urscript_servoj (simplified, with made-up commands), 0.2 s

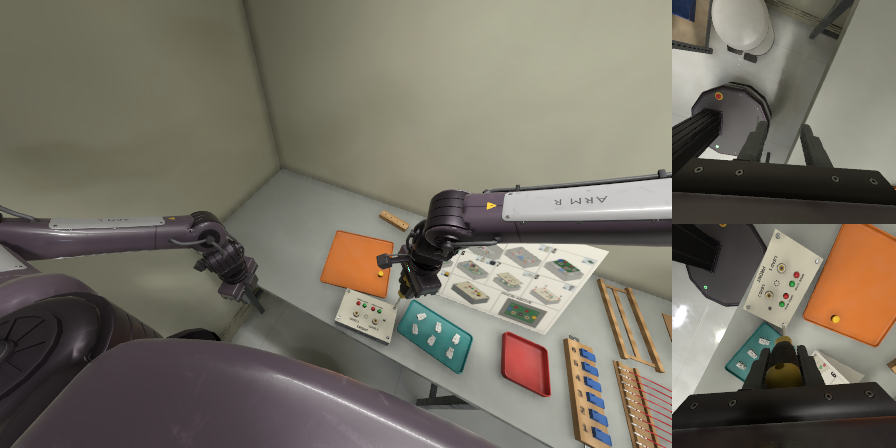R joints 114 16 -129 110 -52 12 -121, 416 -59 208, 0 1 -100, 86 51 0, 33. L joints 85 87 -122 121 -57 -18 35, 292 366 103, 0 0 -100, 99 12 0, 42. Torso joints 829. Base. Head 20 50. Camera 127 29 755, 60 22 -77, 34 -94 0
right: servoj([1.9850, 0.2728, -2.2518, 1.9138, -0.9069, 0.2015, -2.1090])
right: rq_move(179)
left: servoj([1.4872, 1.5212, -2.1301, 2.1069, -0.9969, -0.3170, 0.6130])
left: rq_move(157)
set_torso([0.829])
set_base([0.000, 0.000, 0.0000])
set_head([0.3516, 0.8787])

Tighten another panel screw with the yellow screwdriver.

right: servoj([2.0243, 0.2350, -2.3002, 1.9165, -0.8503, 0.2311, -2.5251])
right: rq_move(254)
left: servoj([1.4875, 1.5224, -2.1300, 2.1073, -0.9970, -0.3169, 0.6122])
set_base([0.000, 0.000, 0.0003])
